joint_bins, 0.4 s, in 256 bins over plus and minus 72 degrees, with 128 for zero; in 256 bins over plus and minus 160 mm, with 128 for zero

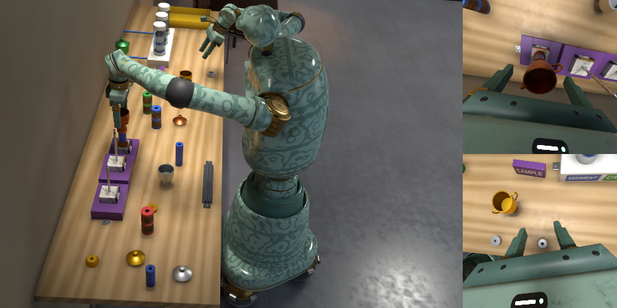R joints 109 125 -94 128 -107 74 -33, 340 -497 117, 49 13 -86, 26 -97 0, 54. L joints 126 16 -115 69 147 -98 74, 609 112 176, 1 1 -100, 4 100 1, 102. Torso joints 227. Base. Camera 314 1604 1259, -6 -77 -63, -100 0 9

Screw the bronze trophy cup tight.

128 128 128 128 128 128 128 126 128 128 128 127 128 128 128 146 128 128 128 128
